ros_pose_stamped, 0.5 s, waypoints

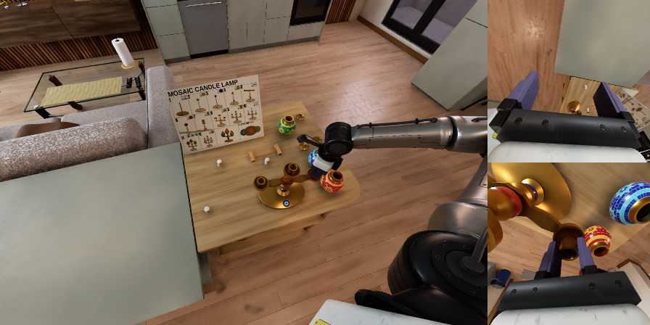R 288 -474 176, 0 0 -100, 26 -97 0, 30. L 420 310 445, 0 0 -100, 93 -36 0, 94. Base. Camera 212 -46 756, 40 -36 -84, -66 -75 0
right_pose: {position: {x: 0.2877, y: -0.4745, z: 0.1757}, orientation: {x: -0.991, y: -0.130, z: 0.001, w: 0.002}}
right_gripper: {position: 0.0298}
left_pose: {position: {x: 0.4202, y: 0.3104, z: 0.4448}, orientation: {x: 0.825, y: 0.565, z: 0.000, w: 0.001}}
left_gripper: {position: 0.0940}
base: {forward: 0.0000, left: 0.0000, turn_left: 0.000}

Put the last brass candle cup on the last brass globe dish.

right_pose: {position: {x: 0.2878, y: -0.4747, z: 0.1626}, orientation: {x: -0.992, y: -0.130, z: 0.000, w: 0.002}}
right_gripper: {position: 0.0004}
left_pose: {position: {x: 0.4202, y: 0.3103, z: 0.4447}, orientation: {x: 0.825, y: 0.565, z: 0.000, w: 0.001}}
base: {forward: 0.0001, left: 0.0001, turn_left: 0.000}
